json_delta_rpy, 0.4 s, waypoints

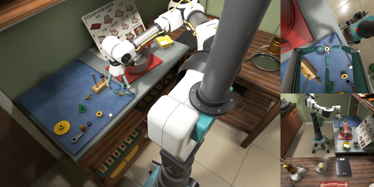R 459 -167 885, -1 1 -100, -49 87 1, 40, tips 0 -27 200, 23 13 199, -22 13 200. Base. Camera -73 263 1677, 43 -47 -78, -77 -63 -5

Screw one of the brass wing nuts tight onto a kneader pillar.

{"arm": {"position": {"x": 0.9, "y": -0.2, "z": -27.4}, "rotation": {"roll": -0.2, "pitch": 0.0, "yaw": -4.9}, "thumb": {"thumb_x": 0.0, "thumb_y": 0.1, "thumb_z": 0.0}, "index": {"index_x": -0.5, "index_y": -0.1, "index_z": 0.7}, "middle": {"middle_x": -0.3, "middle_y": 0.3, "middle_z": 0.1}}}
